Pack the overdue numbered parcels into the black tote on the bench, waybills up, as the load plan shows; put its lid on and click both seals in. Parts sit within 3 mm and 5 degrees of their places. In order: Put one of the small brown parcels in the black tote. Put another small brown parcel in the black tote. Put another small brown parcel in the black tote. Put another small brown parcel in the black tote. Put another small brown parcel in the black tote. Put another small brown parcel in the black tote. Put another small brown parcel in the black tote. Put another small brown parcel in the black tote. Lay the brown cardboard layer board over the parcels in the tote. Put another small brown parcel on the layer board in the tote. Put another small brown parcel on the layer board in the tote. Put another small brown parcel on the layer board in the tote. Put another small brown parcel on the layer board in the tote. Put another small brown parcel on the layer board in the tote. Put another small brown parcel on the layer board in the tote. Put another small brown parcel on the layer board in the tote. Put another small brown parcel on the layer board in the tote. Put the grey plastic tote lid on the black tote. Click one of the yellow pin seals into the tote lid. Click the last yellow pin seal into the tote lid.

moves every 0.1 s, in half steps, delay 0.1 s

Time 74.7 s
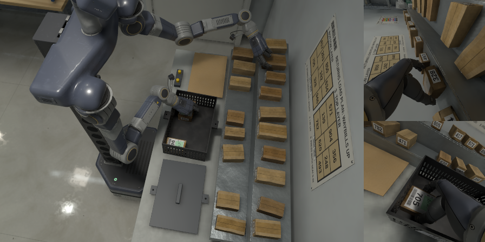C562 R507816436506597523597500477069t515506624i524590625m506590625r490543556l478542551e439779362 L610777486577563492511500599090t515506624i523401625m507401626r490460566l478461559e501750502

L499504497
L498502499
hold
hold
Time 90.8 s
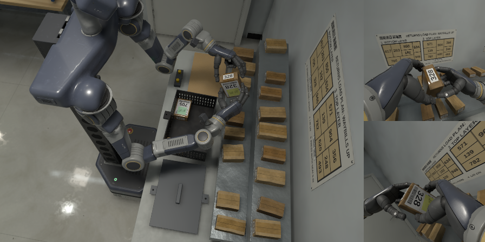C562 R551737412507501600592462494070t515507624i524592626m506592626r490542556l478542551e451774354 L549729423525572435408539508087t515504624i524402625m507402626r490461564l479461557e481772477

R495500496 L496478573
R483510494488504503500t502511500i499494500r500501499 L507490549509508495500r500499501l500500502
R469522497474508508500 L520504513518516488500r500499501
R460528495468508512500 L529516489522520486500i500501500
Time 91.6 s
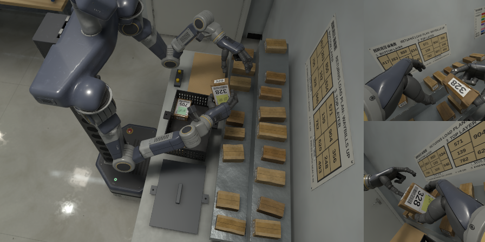C562 R541746410515532594596471495070t515507624i523592625m506592626r490543556l478542551e441777353 L557731431524582448419546535087t515504624i524403625m507402626r490460566l479461559e487768482

R461530500466508511500 L532522477523522484500
R461530498466510511500 L532522477524522485500
R463530499466510511500 L531522479524522485500
R462532501466508513500 L530522478523522484500
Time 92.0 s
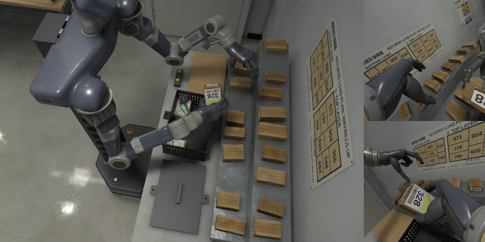C562 R533754410517555582597478494070t516507624i523592625m506592626r490543556l478542551e436778357 L565736426525588459432546557087t515504624i524403625m507402626r490460566l479461559e492765483

R462532503466508513500 L530522476523522484500
R462532501466508511500 L532520477523522484500
R462532501468508512500 L531520479524522485500
R462532501468510512500 L530522478524522485500
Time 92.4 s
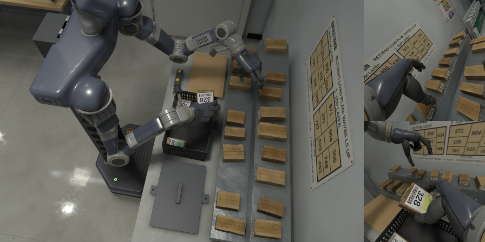C562 R525763409516575564599486492070t516507624i523592625m506592626r490543556l478542551e434779360 L573742422529591471448541575087t515504624i524403625m507402626r490460566l479461559e497761483

R462532501466510511500 L530522476523522484500
R462532501466508513500 L530522476523522484500e526470501
R462532501466508513500e513498490 L530522478524522485500e527468499
R462534501466508511500e516498489 L531522479524522485500
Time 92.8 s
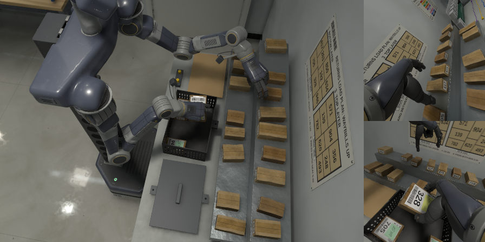C562 R517770409512590542599492488070t516507624i523592625m506592626r490543556l478542551e433779362 L580747417536592482467530589087t515504624i524403625m507402626r490460566l479461559e503755483

R464534502468510512500e520498489 L530524478523524484500
R464532502468510512500 L530522478523524484500
R464534502466508511500 L530522478523522484500
R466540502471508511500t499511500i500494501m500495499 L531526479522520486500
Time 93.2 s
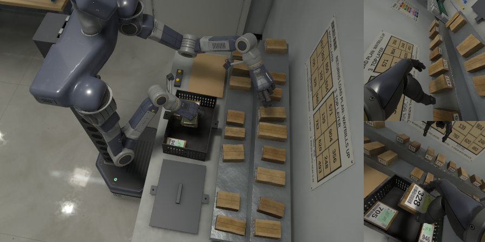C562 R509778408506598518598497482070t516507624i523592625m506592626r490543556l478542551e436779361 L588752413544590491486516598087t515504624i524403625m507402626r490460566l479461559e508748480

R471546502476506509500 L533532480521520487500
R476560500482504507500 L535540481518516488500
R485570500489504504500 L536546483513512490500
R490572502e379496590 L521532492507508494500
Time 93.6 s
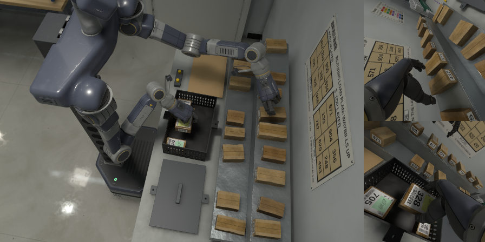C562 R504790407501600501598500478070t515507624i524592626m506592625r490543556l478542551e432780364 L596760409551586498500502600087t515504624i524403625m507402626r490460566l479461559e513742475

R493570501498500499500e396484581 L505510498
R493550501e438486545
R496524498e477492518
R499508497
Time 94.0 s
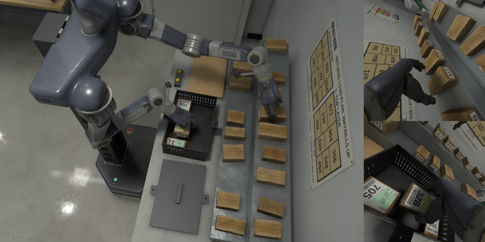C562 R502803408500600500597500478070t515507624i524592626m506592625r490543556l478542551e410778379 L598763409552585499503500600087t515504624i524403625m507402626r490460566l479461559e513740473

hold
Rt502512500
R497498501500500500500
hold
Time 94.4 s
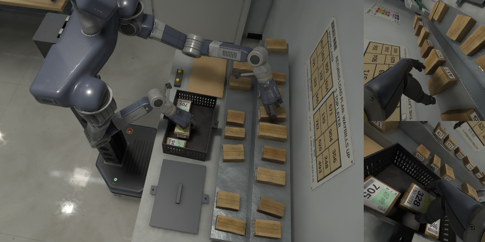C562 R502804408500600500597500478070t515507624i524592626m506592625r490543556l478542551e409777380 L599763408552585499503500600087t515504624i524403625m507402626r490460566l479461559e513741473

hold
R493502501504502502500 Lt500496500i500505500m499503500
R488506503506504501500t500514500i500493501m500494500 Lt500495500i500507500m499504500
R490518502t500514499 Lt500495500m500505500
